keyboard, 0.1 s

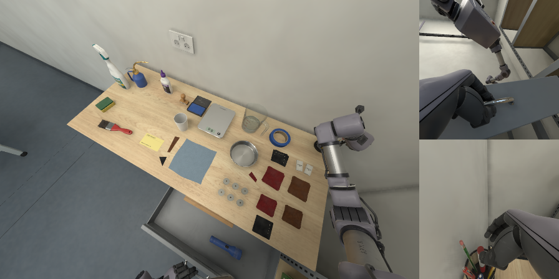R 644 570 293, 34 82 45, 80 0 -60, 30, tips 15 24 124, 22 69 126, 5 69 125, -11 40 67, -27 37 59. L -70 845 -264, 90 30 33, -17 92 -36, 0, tips 16 -36 122, 21 -55 127, 5 -48 122, -12 -43 56, -28 -40 51. Base. Camera 895, 0 90 44, 100 0 0

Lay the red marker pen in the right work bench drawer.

R> d2 f6 w2 L> thumb -1 0 1
